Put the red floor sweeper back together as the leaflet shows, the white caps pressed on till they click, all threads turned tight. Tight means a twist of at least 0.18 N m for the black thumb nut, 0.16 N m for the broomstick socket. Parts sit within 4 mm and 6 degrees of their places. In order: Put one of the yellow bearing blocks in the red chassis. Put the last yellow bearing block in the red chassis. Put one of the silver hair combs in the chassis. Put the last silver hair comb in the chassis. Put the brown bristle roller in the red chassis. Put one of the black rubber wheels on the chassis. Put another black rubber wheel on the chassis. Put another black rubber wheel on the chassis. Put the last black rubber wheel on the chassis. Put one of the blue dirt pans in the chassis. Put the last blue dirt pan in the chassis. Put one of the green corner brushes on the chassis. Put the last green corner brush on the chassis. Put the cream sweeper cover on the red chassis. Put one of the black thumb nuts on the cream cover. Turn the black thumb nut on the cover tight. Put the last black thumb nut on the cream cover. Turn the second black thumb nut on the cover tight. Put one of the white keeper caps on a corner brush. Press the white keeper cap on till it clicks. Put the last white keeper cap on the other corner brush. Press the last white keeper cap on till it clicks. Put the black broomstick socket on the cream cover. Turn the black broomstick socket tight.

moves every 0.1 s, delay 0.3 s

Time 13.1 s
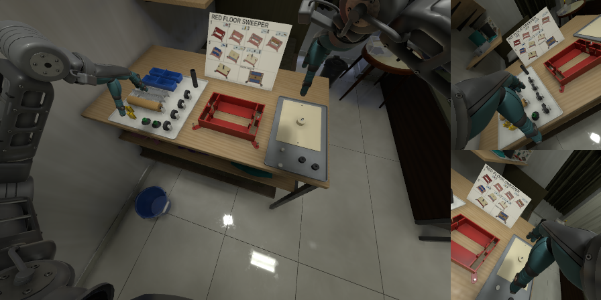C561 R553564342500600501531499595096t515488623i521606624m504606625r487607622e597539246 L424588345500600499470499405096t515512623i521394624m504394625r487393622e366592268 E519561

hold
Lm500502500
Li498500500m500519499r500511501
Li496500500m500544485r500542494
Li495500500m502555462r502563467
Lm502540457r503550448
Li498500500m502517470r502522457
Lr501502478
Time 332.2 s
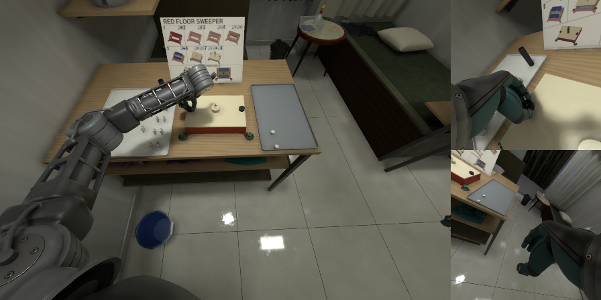C562 R623588248500600500520500598036t515521624i524572626m506572625r490541566e608559137 L455628379500600499589500453019t515470624i524436625m506435625r490458557e405587313 E529561

L500497501500522500500
L501498501500522499500
L501498501501522499500t498468486i498517494m500513494r500499499
L501497501501523499500e479490492
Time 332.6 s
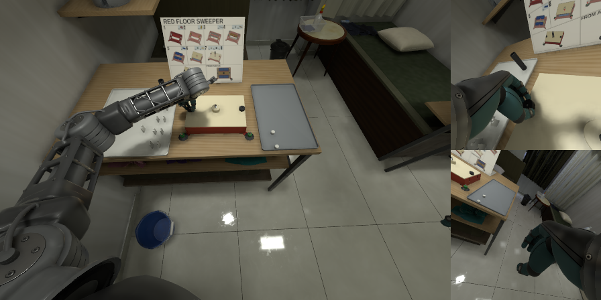C562 R623588248500600500520500598036t515521624i524572626m506572625r490541566e608559137 L455628379500600499573500431019t519470624i523435625m506437624r490458557e398586310 E529561

L502497501500522500500
L502497501500517500500t496469486
L502497501500511499500
L501500501500499500500
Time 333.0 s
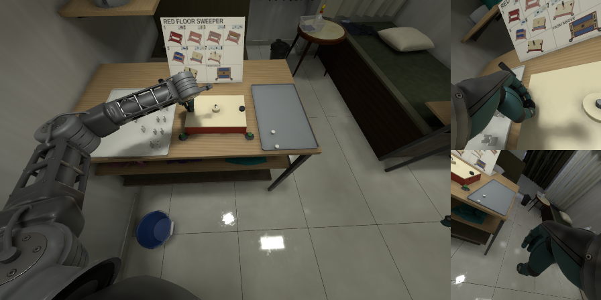C562 R623588248500600500520500598036t515521624i524572626m506572625r490541566e608559137 L455628379500600500548500412018t521469624i524435625m506437624r490457556e390583307 E529561

Lt494469487
hold
Lt494469486m499512495
hold
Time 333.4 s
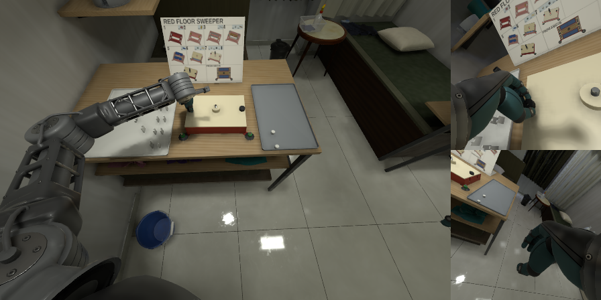C562 R623588248500600500520500598036t515521624i524572626m506572625r490541566e608559137 L455628379499600499545500411018t520469624i524435625m506437624r490457556e389583307 E529561

Lt498475491i498514496m500510496
Lt498490497i499505498m501504498
Lt501501500i500499500m501499500
Lt500503500i500497500m501497500
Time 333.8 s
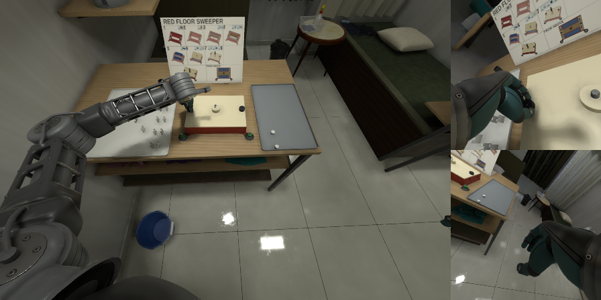C562 R623588248500600500520500598036t515521624i524572626m506572625r490541566e608559137 L455628379499600500545500411018t519469624i524435625m505437625r490457556e389583307 E529561

Lt500504500i500495500m500495500
Lt497509500i500492500m500491500r500502504
Lt496507500i500496500m500492500r500501505
Lt496504500m500497500r500501505
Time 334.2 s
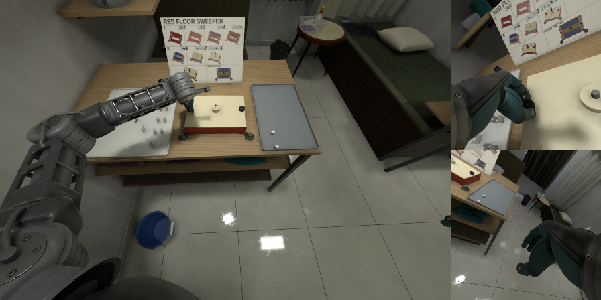C561 R623588248500600500520500598036t515521624i524572626m506572625r490541566e608559137 L455628379499600500545500411025t520473624i524432625m506434625r490457556e389583307 E529561

Lr500501506
hold
Lr500501504
hold
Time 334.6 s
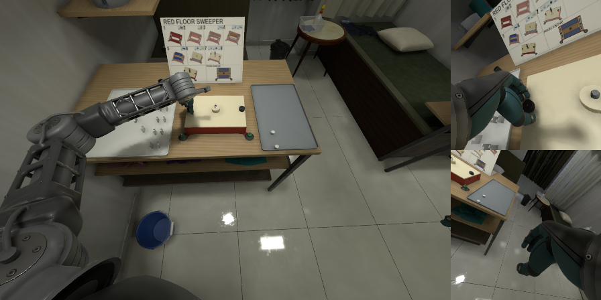C561 R623588248500600500520500598036t515521624i524572626m506572625r490541566e608559137 L455628379499600500545500410037t516479624i524427625m506428625r490459563e389583306 E529561

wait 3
L501500499
L501501499
hold
hold
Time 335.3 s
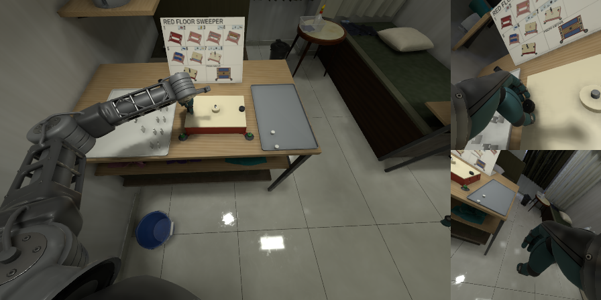C561 R623588248500600500520500598036t515521624i524572626m506572625r490541566e608559137 L455628379499600499545500411036t516479624i524427625m506428625r490460566e389583306 E529561

hold
L500492500
L500484500
L500477501
L500475501
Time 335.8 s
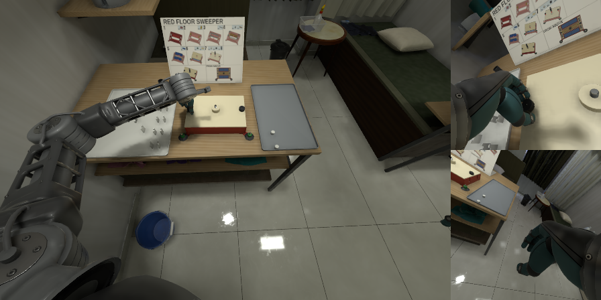C561 R623588248500600500520500598036t515521624i524572626m506572625r490541566e608559137 L455626379499600500545500410036t516479624i524427625m506428625r490460566e389583306 E529561

L500478500
L500483500
L500491500
hold
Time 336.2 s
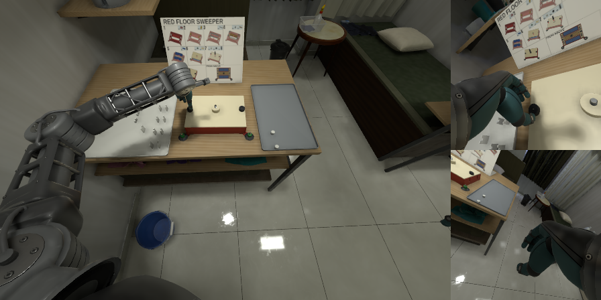C561 R623588248500600500520500598036t515521624i524572626m506572625r490541566e608559137 L455618379499600499545500410036t516479624i524427625m506428625r490460566e389580307 E529561

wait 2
Li499499501
Lt499507501i498490502m500510494
Lt499519502i496479502m499521480
Lt500525500i495473498m500526462
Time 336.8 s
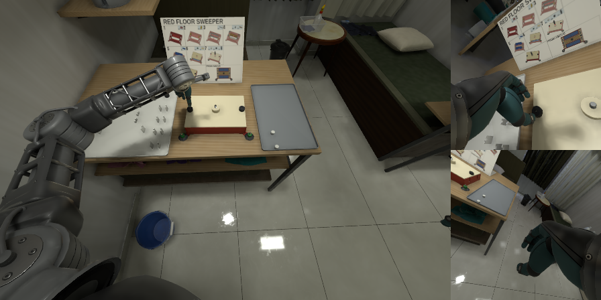C561 R623588248500600500520500598036t515521624i524572626m506572625r490541566e608559137 L455616379499600499545500410037t516479624i524427625m506428625r490460566e389580307 E529561

Lt500525497i494478496m501517459
Li495488497
hold
Lm500500497
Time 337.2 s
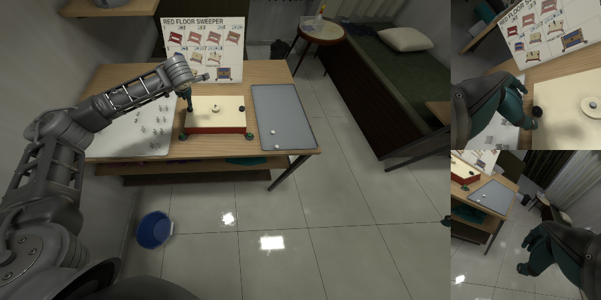C561 R623588248500600500520500598036t515521624i524572626m506572625r490541566e608559137 L455616379499600499545500410057t515500625i519402626m505454594r490460566e389580307 E529561

hold
Lm500500499
hold
hold
hold
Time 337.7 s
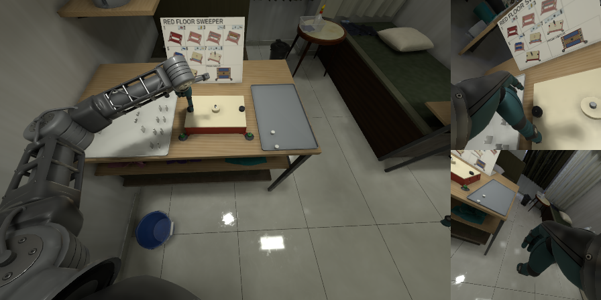C561 R623588248500600500520500598036t515521624i524572626m506572625r490541566e608559137 L455616379499600499545500410071t515512623i515395624m506456574r490460566e389580307 E529561

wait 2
L509498496500505500500t500487502i500512502
L520496491500511500500t500482502i500517502
L532498485500518500500t500484501i500515501
L541503481500523500500t500488500i500511500e506501503
L548507478500527500500t500488500i500511500e508502504
L551507477500529499500t500486500i500511500
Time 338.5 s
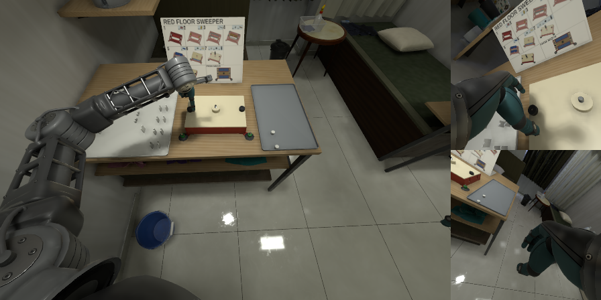C561 R623588248500600500520500598036t515521624i524572626m506572625r490541566e608559137 L464615375499600500527500404045t515495625i515412626m506456574r490460566e390580308 E529561

L552508477500530499500t500488500i500511500
L553509476500530499500t500501500i500501500
L553509476500531500500t501493498i501510498m500500499r500500499
L552508476500530500500t500497500i500505500m499500500r500500501
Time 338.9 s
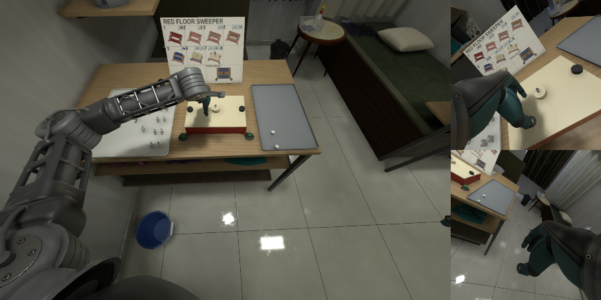C561 R623588248500600500520500598036t515521624i524572626m506572625r490541566e608559137 L483618367499600500492500400026t515481625i515424626m506456574r490460566e395582310 E529561

L552508477500530499500m499500500r500500501e523505507
L552509477499530499500t500495499i500505499m500500499r499500500e526504507
L552508477500530499500t501482496i502518495m501500497r500500497
L552509477500530499500t500501500i500499500m500500501r500500499
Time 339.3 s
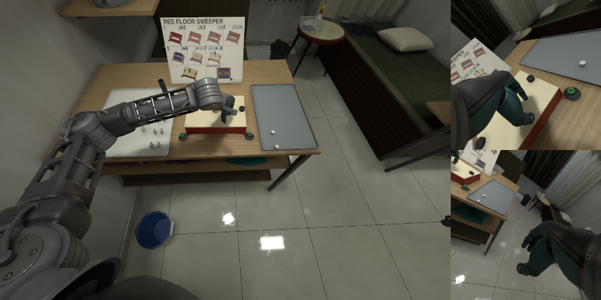C561 R623588248500600500520500598036t515521624i524572626m506572625r490541566e608559137 L505621357499600500450500413019t515477624i515430626m506457574r490460566e404585313 E529561

L552509476500530499500i499493502m500500502r500500501
L552509477500530499500t499509502
L552509477500530499500r500500501
L551511478500529500500
